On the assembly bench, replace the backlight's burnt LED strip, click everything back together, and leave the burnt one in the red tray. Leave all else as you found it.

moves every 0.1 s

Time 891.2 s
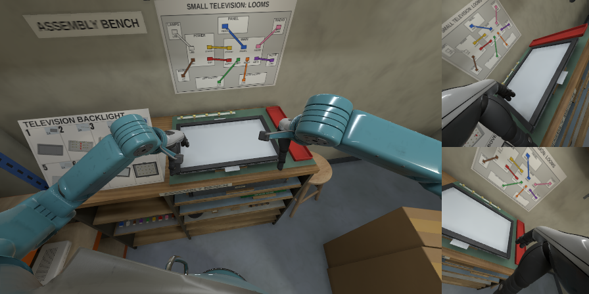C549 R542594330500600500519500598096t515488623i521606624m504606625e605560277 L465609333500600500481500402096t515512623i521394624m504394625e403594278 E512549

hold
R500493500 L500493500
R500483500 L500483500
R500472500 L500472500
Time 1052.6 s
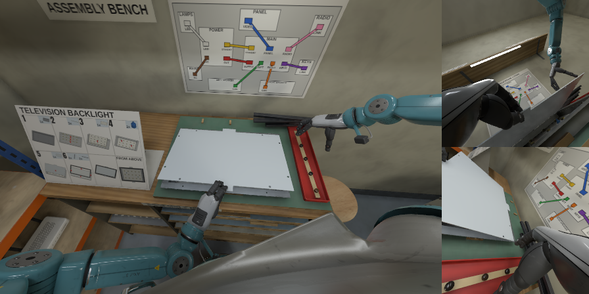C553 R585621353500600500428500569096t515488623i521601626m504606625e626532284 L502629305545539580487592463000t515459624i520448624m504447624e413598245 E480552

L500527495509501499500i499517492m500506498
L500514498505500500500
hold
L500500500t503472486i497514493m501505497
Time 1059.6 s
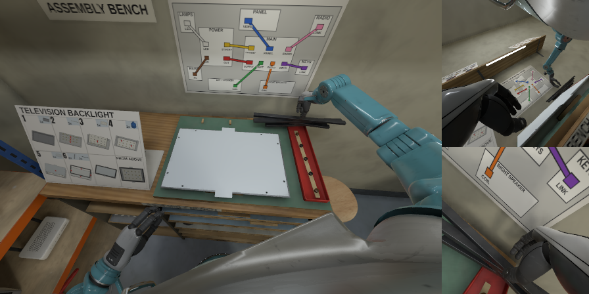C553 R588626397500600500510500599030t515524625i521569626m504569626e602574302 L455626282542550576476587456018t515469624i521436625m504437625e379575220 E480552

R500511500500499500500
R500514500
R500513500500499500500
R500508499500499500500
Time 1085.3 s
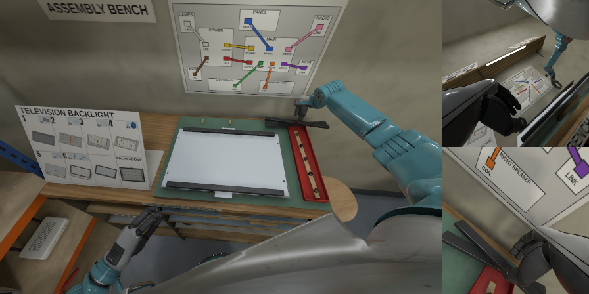C553 R588631397500600500514501599030t515525624i521569625m504570625e601575303 L455627282542550576476587456018t515469624i521436625m504437625e379575220 E480552

R503504501501501499500
hold
hold
R499507499
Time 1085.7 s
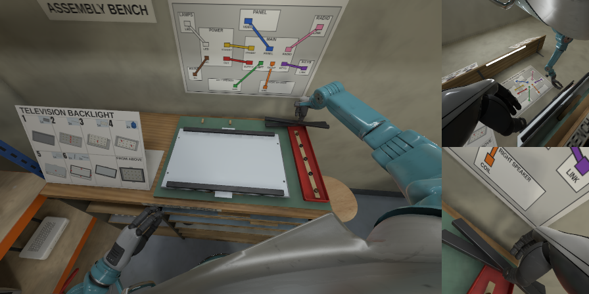C553 R588632397500600501515499599030t515525624i521569625m504570625e601575302 L455627282542550576476587456018t515469624i521436625m504437625e379575220 E480552

R499513499499499500500
R499515499
R499513500500499500500
R499509499
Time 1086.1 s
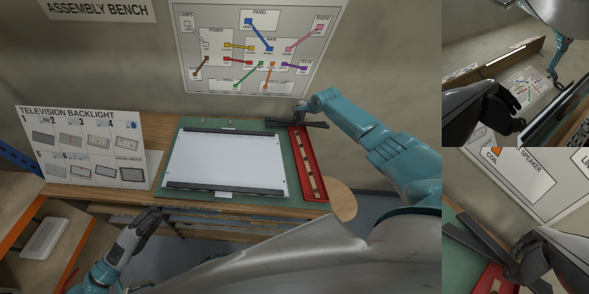C553 R588638397500600500514500599030t515525624i521569625m504570625e599577303 L455627282542550576476587456018t515469624i521436625m504437625e379575220 E480552

hold
hold
hold
Rt500504500i500495500m500496500
hold
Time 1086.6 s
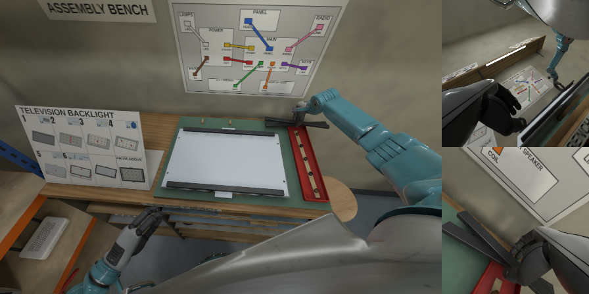C553 R588638397500600500514500599026t515526624i521567626m504568625e599578302 L455627282542550576476587456018t515469624i521436625m504437625e379575220 E480552

Ri500494500m500495500
Rt500503500i500495500m500495500
Rt500503500m500495500
hold
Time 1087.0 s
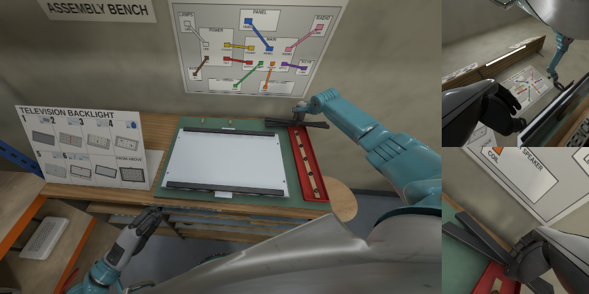C553 R588638397500600500514500599018t515529624i521562626m504562625e599578302 L455627282542550576476587456018t515469624i521436625m504437625e379575220 E480552

Rt500505499i500495498m500499499
Rt501516495i499488496m500496498
Rt503527490i499482493m500493497
Rt503527490i499482493m500492497
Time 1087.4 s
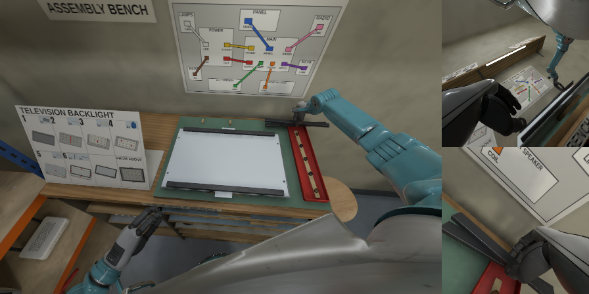C553 R588638397500600500514500599015t515531624i522560625m504562625e599578302 L455627282542550576476587456018t515469624i521436625m504437625e379575220 E480552

R500494500i499481493m501491497
R500484500
R496477499500499500500t503523491i498483494m501492497
R488478496500496501500t503521493i498486495m500493497
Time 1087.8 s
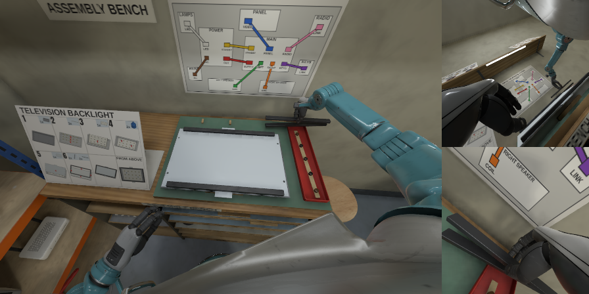C553 R586631397500600500513500599014t514531624i523560626m505562625e601576302 L455627282542550576476587456018t515469624i521436625m504437625e379575220 E480552

R476484492500491501500t503517494i498488495m500494497
R461493488500486500500t503515496i498489496m500495498
R450498484500483500500t503513496i498491496m500496498
R447500483499482500500t503512497i499492497
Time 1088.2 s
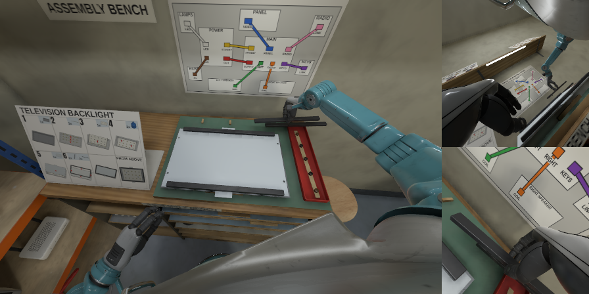C553 R570628391500600500492500600015t515530624i521560625m505561625e602576300 L455627282542550576476587456018t515469624i521436625m504437625e379575220 E480552

R447500483499481500500m500497499
R447500483500481500500t502515496i499490497
R447500482500482501500t502517494i499488496m500496498
R447500483500482501500i499487496m500495498e489505506
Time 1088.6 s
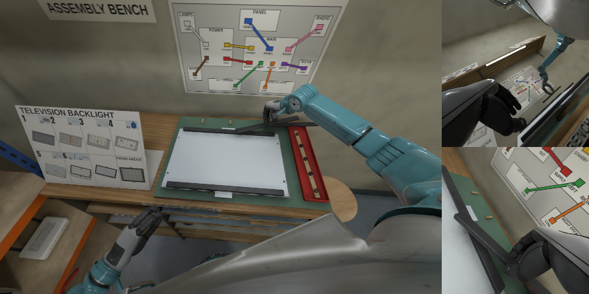C553 R548628383500600500466500594015t516531624i521561626m504561625e599579301 L455627282542550576476587456018t515469624i521436625m504437625e379575220 E480552

R446500483500481501500t502516495
R447500483500481500500
R447500483499482500500t502517495
R447500483499482500500
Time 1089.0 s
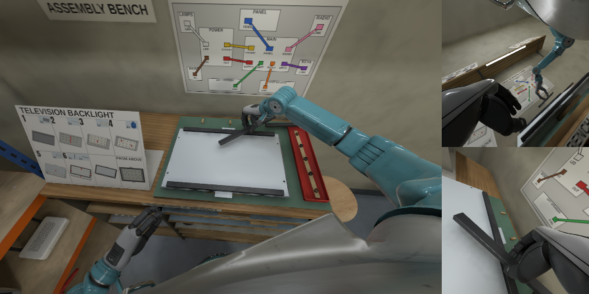C553 R525628376500600500442500581015t516531624i521560626m504561625e592582304 L455627282542550576476587456018t515469624i521436625m504437625e379575220 E480552

R447499483500482501500
R447499483500482501500t502516495i499488496
R447500482500481500500
R448500483500481500500t501515496i499489496m500496499
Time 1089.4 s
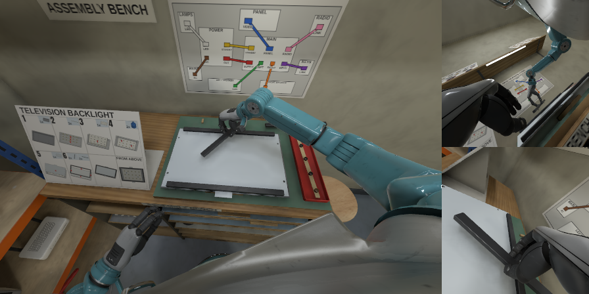C553 R503628368500600500422500563015t516531624i521560626m504561625e580584308 L455627282542550576476587456018t515469624i521436625m504437625e379575220 E480552

R448500483500482500500
R447499483500482501500t501514496
R447500482500482501500
R447500483500482500500t502513496i500490497
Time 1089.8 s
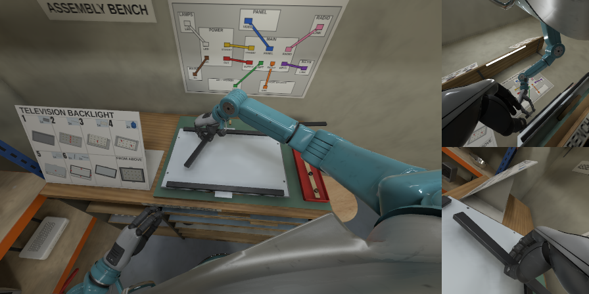C553 R481628360500600500408500540015t515530624i521560626m504561625e565585312 L455627282542550576476587456018t515469624i521436625m504437625e379575220 E480552

R447499483500482500500t502512497i500491497m500497499
R447499483500482500500
R448500483500482501500t501511497
R448499483500482501500i499492497
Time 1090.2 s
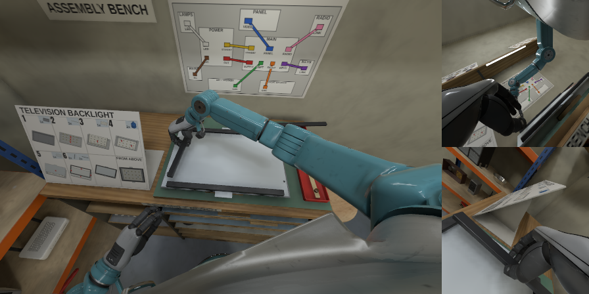C553 R461628354500600500402500518015t515530624i521560626m504561625e546582314 L455627282542550576476587456018t515469624i521436625m504437625e379575220 E480552

R458503486500485500500t501511497
R475510492500491500500
R490514497
R498512499
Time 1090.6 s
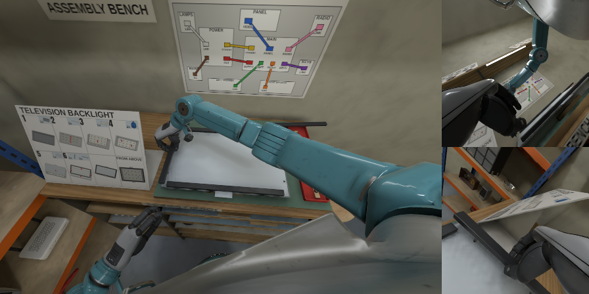C553 R449632349500600499400500503015t515530624i521560626m504561625e532579312 L455627282542550576476587456018t515469624i521436625m504437625e379575220 E480552

R500507500t501512497
R500503500
hold
hold
hold
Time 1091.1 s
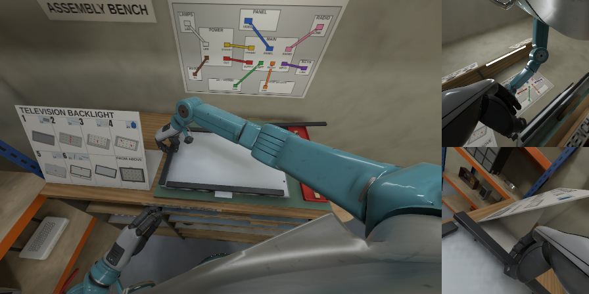C553 R449634349500600500400500503015t515530624i521560626m504561625e532580311 L455627282542550576476587456018t515469624i521436625m504437625e379575220 E480552

R499502501502501501500
R499504501502502502500
R500504500
R502504500501501501500
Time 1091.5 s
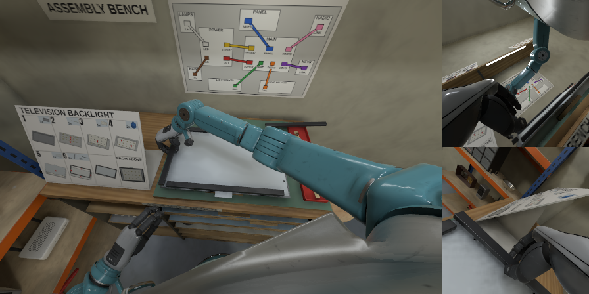C553 R449635349498600501400498505015t515530624i521560626m504561625e533581311 L455627282542550576476587456018t515469624i521436625m504437625e379575220 E480552

R503502500
R504501500500500500500
R503502500
R501503500
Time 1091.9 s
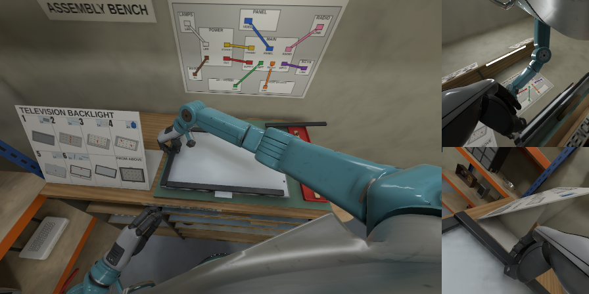C553 R450636349498600502400498505015t515530624i521561626m504561625e535582311 L455627282542550576476587456018t515469624i521436625m504437625e379575220 E480552

R500504500
R499504500
R499503500
R500502500
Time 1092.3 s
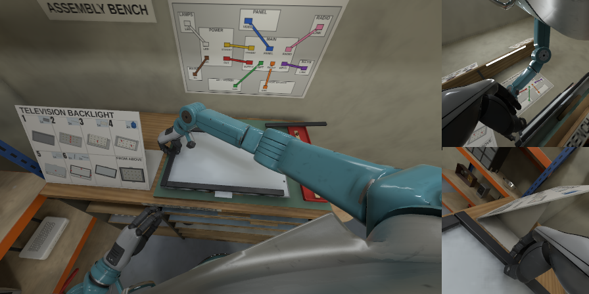C553 R450637350498600502400498505015t515530624i521561626m504561625e534582310 L455627282542550576476587456018t515469624i521436625m504437625e379575220 E480552

hold
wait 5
R500501500t500506498i500496499m500498499
Rt500499500i500499500m500499500
Ri500501500m500501500
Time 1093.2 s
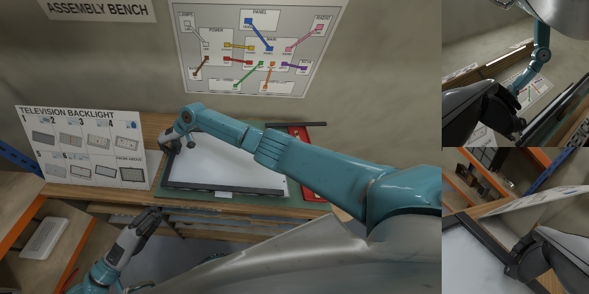C553 R450637350498600502400498505017t515529624i521561626m504561625e534582310 L455627282542550576476587456018t515469624i521436625m504437625e379575220 E480552

Rt500499500i500502500m500502500
Rt500498500i500502500m500503500
Rt500497500i500503500m500503500
Rt500495500i500504500m500504500
Rt500495500i500503500
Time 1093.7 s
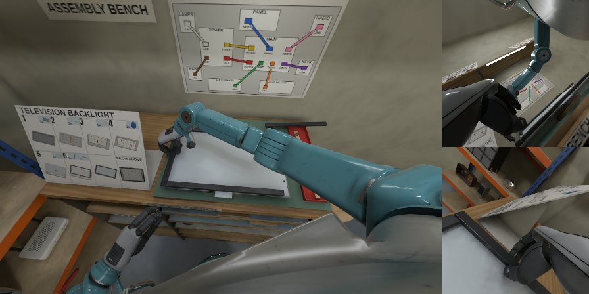C553 R450638350498600502400498505023t515527624i521565626m504565625e534582310 L455627282542550576476587456018t515469624i521436625m504437625e379575220 E480552

Rt500495500
hold
R500497500500499499500
R500490500499498498500t501498501
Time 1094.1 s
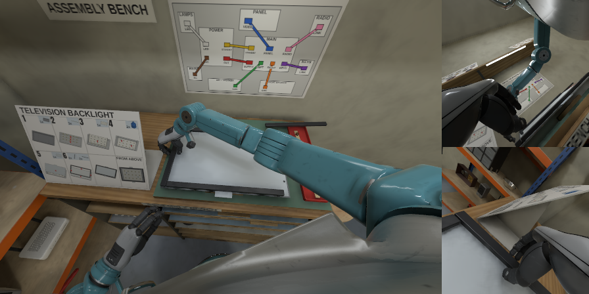C553 R450637349499600502400499505028t515523624i521566626m504567625e534582310 L455627282542550576476587456018t515469624i521436625m504437625e379575220 E480552

R500488500499497499500t500501501i500501500
R500493500499498499500t500503500
hold
hold
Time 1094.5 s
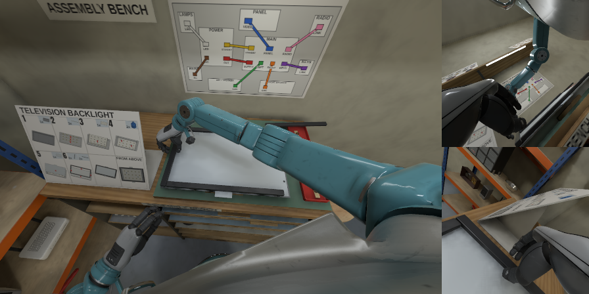C553 R450634349500600500400500502027t515525624i521567626m504567625e533580311 L455627282542550576476587456018t515469624i521436625m504437625e379575220 E480552

hold
Rt500505500i500493500m500495500
hold
Ri500493499m500495500
Rt500504500i500493499m500494500
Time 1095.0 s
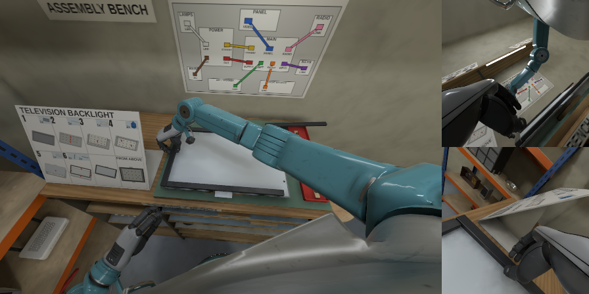C553 R450634349500600500400500502017t515530624i521561626m504562625e533580311 L455627282542550576476587456018t515469624i521436625m504437625e379575220 E480552

Rt500504500i500494500m500495500
Rt500504500m500494500
Rt500504500i500495500m500494500
Rt500504500i500494499m500499499
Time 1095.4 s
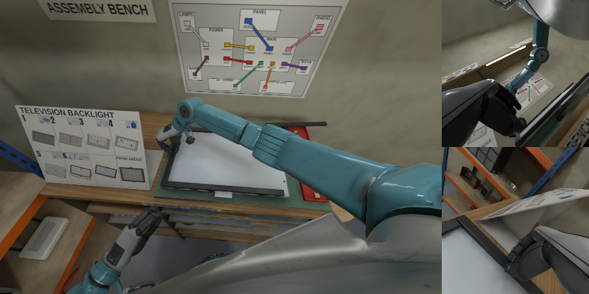C553 R450634349500600500400500502007t516534624i521555626m504557626e533580311 L455627282542550576476587456018t515469624i521436625m504437625e379575220 E480552

Rt500505500m500500499
Rt500505500 L500500500
R501502501t500505500
R500506500t500505500
